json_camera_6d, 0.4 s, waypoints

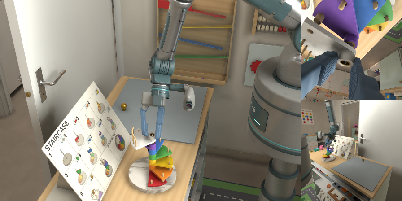R 16 122 1327, -10 99 -10, 99 9 -15, 25. Base. Camera 1044, -1 -83 -56
{"arm": {"position": [0.016, 0.122, 1.327], "rotation": [0.139, 0.116, 0.984, 0.985, 0.086, -0.149], "gripper": 0.025}, "base": [0.000, 0.000, 0.000]}

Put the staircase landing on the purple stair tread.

{"arm": {"position": [0.016, 0.132, 1.335], "rotation": [0.084, 0.124, 0.989, 0.996, 0.027, -0.088], "gripper": 0.000}, "base": [0.000, 0.000, 0.000]}
